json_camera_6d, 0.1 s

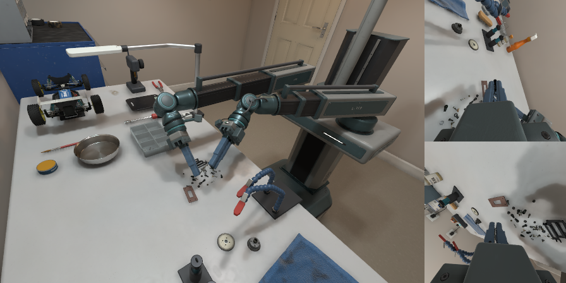R -51 98 643, 43 90 -3, 16 -5 99, 4. L 4 67 615, -49 80 -34, -48 -57 -66, 4. Camera 1277, 9 -79 -61
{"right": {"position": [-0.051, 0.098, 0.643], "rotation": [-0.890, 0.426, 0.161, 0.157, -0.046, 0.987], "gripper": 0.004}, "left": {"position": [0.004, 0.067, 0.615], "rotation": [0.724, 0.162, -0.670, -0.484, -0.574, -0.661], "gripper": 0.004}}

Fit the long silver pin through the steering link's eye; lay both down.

{"right": {"position": [-0.051, 0.098, 0.643], "rotation": [-0.890, 0.426, 0.161, 0.157, -0.046, 0.987], "gripper": 0.000}, "left": {"position": [0.003, 0.065, 0.624], "rotation": [0.719, 0.168, -0.675, -0.491, -0.564, -0.664], "gripper": 0.000}}
